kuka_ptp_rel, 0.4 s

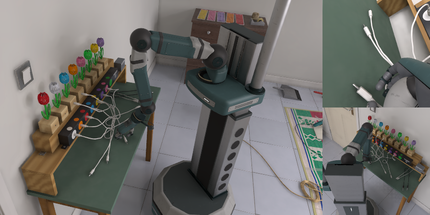R joints 24 72 121 -53 -27, 437 -169 17, -1 -30 -95, 100 -4 0, 13, tips 17 27 107, 18 66 108, 6 43 74. Torso joints 730. Base. Camera 877 855 1040, -44 -68 -59, -86 50 7

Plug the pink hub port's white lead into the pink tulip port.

PTP_REL {A1 0.08, A2 2.99, A3 -2.45, A4 -0.77, A5 -0.60}
GRIP(5.4)
SET_thumb({thumb_x 0.0, thumb_y 3.9, thumb_z -0.5})
SET_index({index_x 0.7, index_y -7.4, index_z 0.2})
